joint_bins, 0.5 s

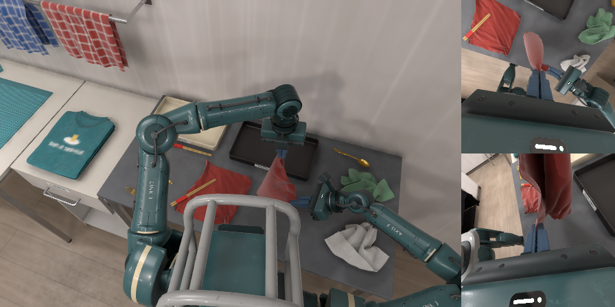R joints 93 58 -101 119 -55 40 -39, 395 -68 212, 1 79 -61, 98 -12 -14, 2. L joints 133 12 -109 78 135 -88 67, 441 6 393, 0 -7 -100, 13 -99 7, 2. Torso joints 448. Base. Camera -58 -36 1122, 52 21 -83, 33 -94 -3

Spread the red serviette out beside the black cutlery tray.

162 149 119 140 115 168 194 0 109 113 129 107 126 146 112 0 128 128 128 128
